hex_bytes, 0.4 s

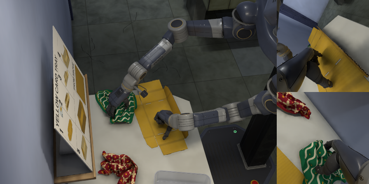R -76 1462 1031, 1 100 0, -84 0 -54, 60, tips 15 9 124, 24 84 125, 6 84 125, -10 40 65, -22 39 60. L 126 1470 947, -37 93 -6, 20 1 -98, 68, tips 15 11 122, 15 -99 126, 6 -44 75, -10 -40 67, -22 -39 60. Base. Camera 1484, 1 79 62, 100 -1 0

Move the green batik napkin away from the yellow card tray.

7FD8038408017FB80B6D77FF83F8007FE7D68018007C87FE80180180E80080080080080080080080080073D8008008008017DA7F7800800800800800800800800800800800800
